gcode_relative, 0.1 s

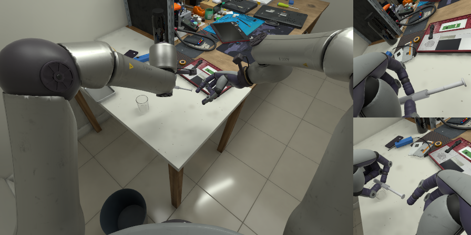R 527 -96 960, -29 70 -65, 95 12 -30, 33, tips 17 13 137, 26 89 138, 6 36 99, -11 31 88. L 595 26 931, 0 1 -100, -100 -2 0, 0, tips 17 -40 113, 24 -61 113, 6 -32 79, -11 -28 71. Camera 45 0 1438, 62 0 -78, 0 -100 0

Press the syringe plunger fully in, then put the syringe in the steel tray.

T1 G91 G1 X1.9 Y5.3 Z-0.3 A0.0 B0.0 C0.0 S33.3
T2 G91 G1 X0.0 Y0.0 Z0.0 A0.0 B0.0 C0.0 S0.2
